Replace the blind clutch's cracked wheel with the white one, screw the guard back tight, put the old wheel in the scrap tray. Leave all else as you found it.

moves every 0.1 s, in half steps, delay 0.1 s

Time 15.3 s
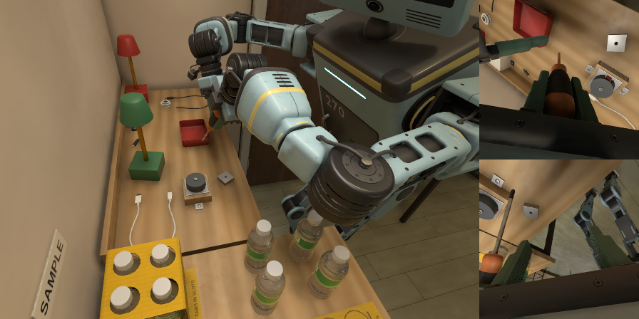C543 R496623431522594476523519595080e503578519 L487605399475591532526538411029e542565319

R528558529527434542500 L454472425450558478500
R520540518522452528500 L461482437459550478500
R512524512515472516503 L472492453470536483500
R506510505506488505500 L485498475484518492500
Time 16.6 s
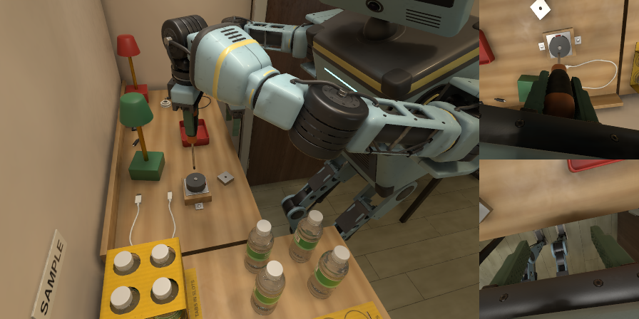C543 R502635437500600500474500597083e500580514 L477601382500600500486500401029e537558335

L500528500
L500516500
hold
hold
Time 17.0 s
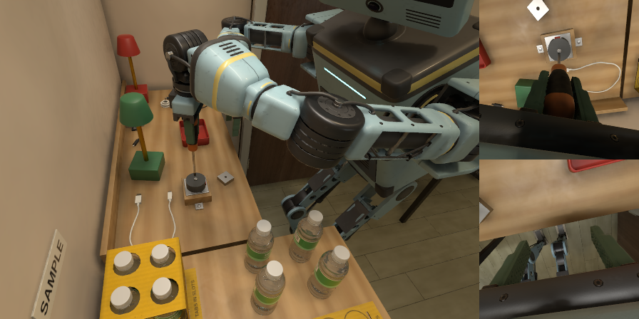C543 R502635437500600500474500597083e500580514 L477606382500600500485500401029e537561334

L502504501
L502508501
L501510498
L501510498500498500500
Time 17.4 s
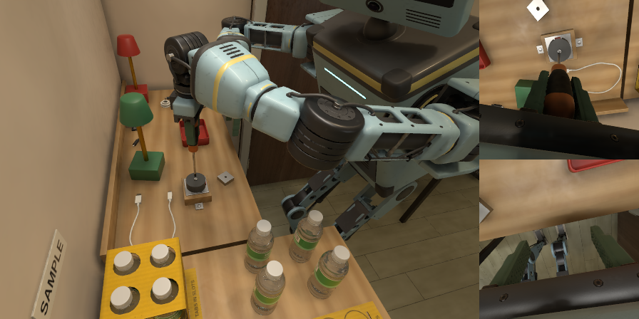C543 R502635437500600500474500597083e500580514 L477608382500600500485500401029e537562334

L500512500500488500500
L500512500500472500500e501498498
L500508500500450500500
L498506499500428500500
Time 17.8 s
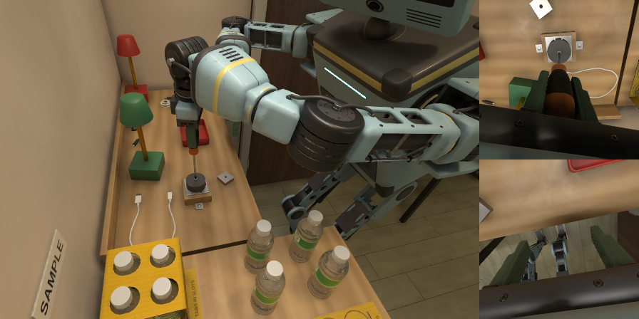C543 R502635437500600500474500597083e500580514 L477609382500600500500500400029e537562333

L497506501498412499500
L499506502498408499500e502496501
Re499492502 L500506500500440500500
L498506499500478500500
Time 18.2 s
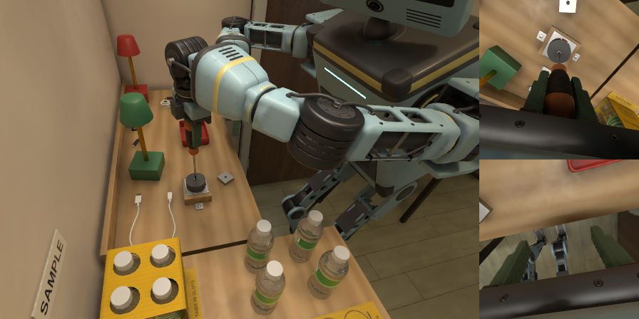C543 R502635437500600500474500597083e500580514 L477609382500600500558500419029e537562334

hold
hold
L500508500500454500500
L500510500500406500500
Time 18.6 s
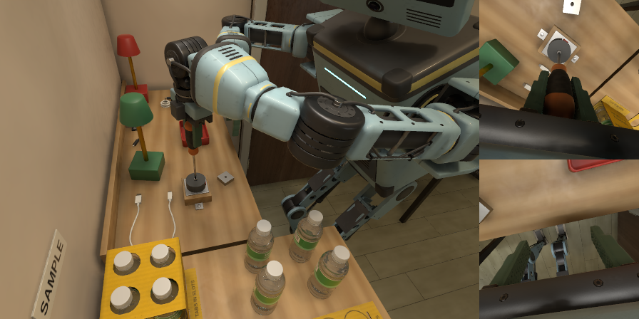C543 R502635437500600500474500597083e500579514 L477609383500600500565500424029e537561334

L500510500500390500500e497500501
L498510499501390498500e500496500
R497500501 L498510499501388498500e500498500
L500510500501388498500
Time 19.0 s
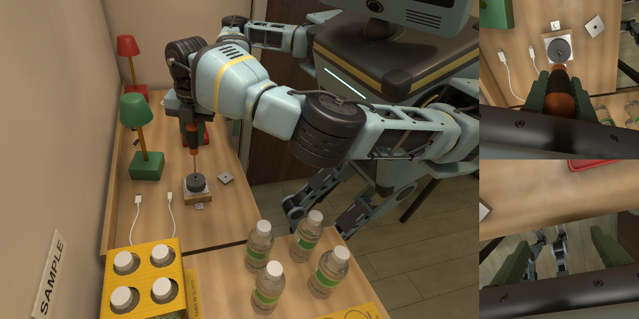C543 R502635437500600500474500597083e500579514 L477609382500600500600500496029e537561334

L500510500501390498500
L500510500501390498500e499494502
L500510500501388498500
L500510500501388498500
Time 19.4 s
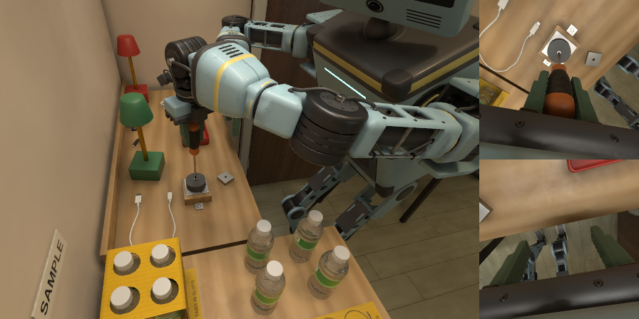C543 R502635437500600500474500597083e500579514 L477609382499600500562500579029e537559334

L500510500501388498500
L500510500501388498500e499496502
L500510500501390498500e502490501
L500510500501390498500
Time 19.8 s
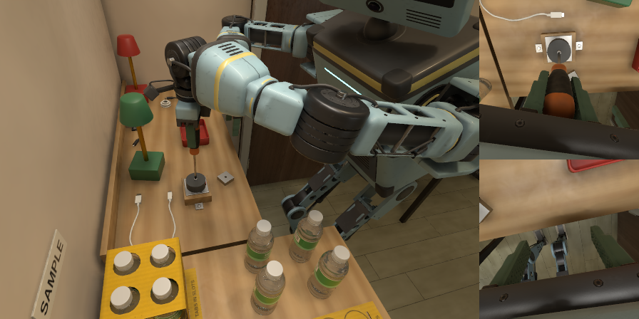C543 R502635437500600500474500597083e500579514 L477609382499600500483500598029e537557334

L500510500501388498500
L500510500501388498500
L502510501501388498500e499494502
L501510503501390498500e501490503
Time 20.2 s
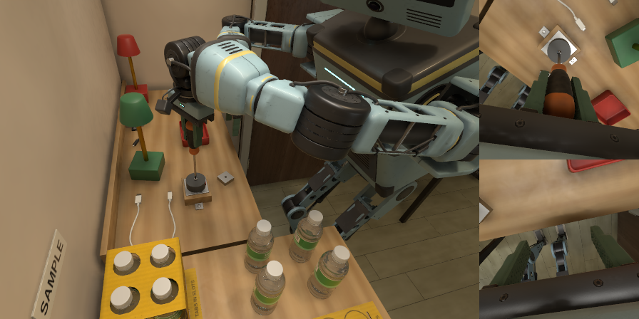C543 R502635437500600500474500597083e500579514 L477609382500600500415500552029e537556334

L501510503501390498500e502494501
L501510503501396498500e503496499
L501510503502434501500
hold
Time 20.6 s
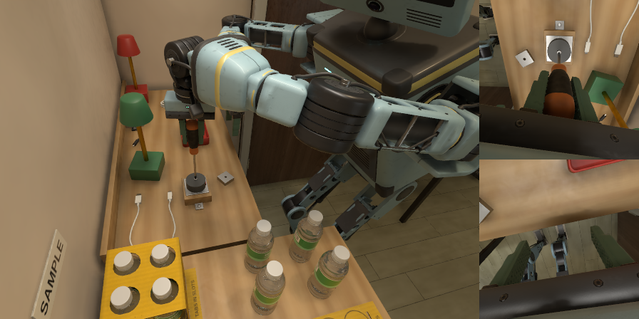C543 R502635437500600500474500597083e500579514 L477609382500600499401500486029e538554335

L499510502
hold
L499508502503504499500
L500494500503528499500
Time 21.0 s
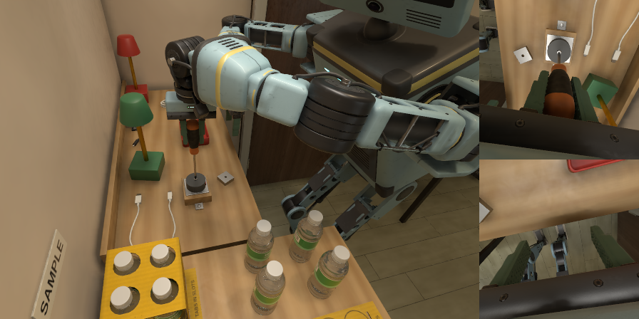C543 R502635437500600500474500597083e500579514 L477609382500600500401500485029e538554335

L500482500500556500500
L500480500500584500500
L498492499500604500500e499502502
L498500499500612500500e500504500
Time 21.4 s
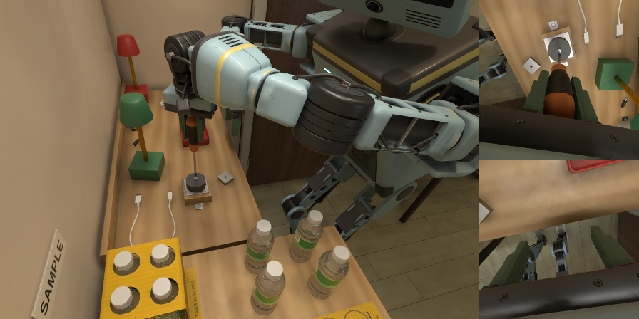C543 R502635437500600500474500597083e500579514 L477607382500600500410500544029e538555334

L497500501500614500500
L500500500500614500500
L499500502500614500500e500508500
L500500500500614500500
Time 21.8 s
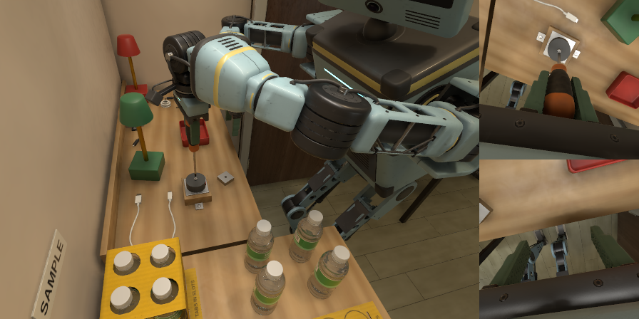C543 R502635437500600500474500597083e500579514 L477607382500600500465500594029e537557334

L501500503500614500500e499504502
L501502503500614500500
L499500502500614500500
L500500500500614500500e500504500
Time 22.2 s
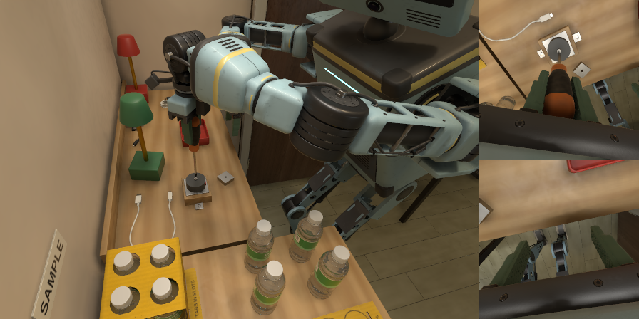C543 R502635437500600500474500597083e500579514 L477607382500600500558500582029e537559335

L502500501499614502500
L502498501501614503500
L502500501500616500500e501504498
L500500500500614500500
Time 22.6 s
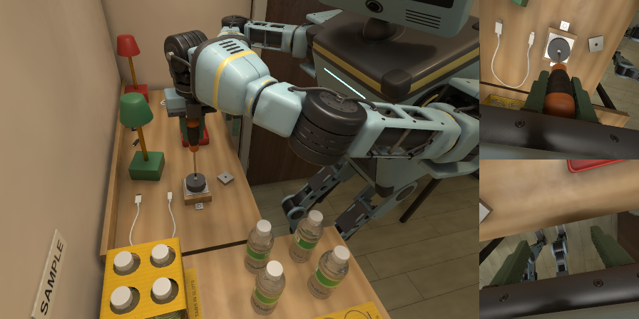C543 R502635437500600500474500597083e500579514 L477607383500600500598500519029e537560334

L500500500500614500500
L503500499500614500500e502502496
L503500499500614500500
L501500498499614502500
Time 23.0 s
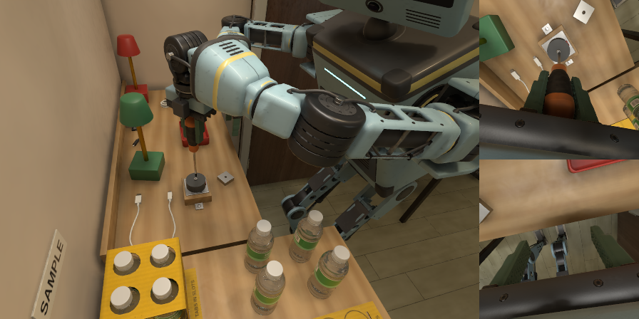C543 R502635437500600500474500597083e500579514 L477607382500600500578500438029e537560334

L500502500502614501500e498504499
L500504500502614501500
L501506498500606500500
L501510498500566500500
